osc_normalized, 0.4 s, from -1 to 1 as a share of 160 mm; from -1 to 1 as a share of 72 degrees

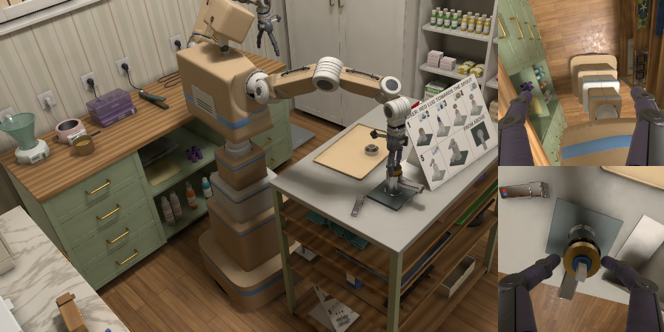R 207 -747 975, -1 -1 -100, 91 40 -1, 53, tips 0 -35 146, 0 35 146. L 322 128 1147, 0 0 -100, 0 -100 0, 126, tips 0 75 146, 0 -74 147. Base. Camera -876 -1661 2035, 39 71 -58, 81 -56 -14

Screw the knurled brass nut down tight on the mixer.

[0.002, -0.001, 0.002, 0.004, 0.006, 0.700, 0.15, 0.000, 0.000, 0.000, 0.000, 0.000, 0.000, 0.000, 0.000, 0.000, 0.000, 0.000, 0.000, -1.00, 0.000, 0.000, 0.000, 0.000, 0.000, 0.000, 0.000, 0.000, 0.000]
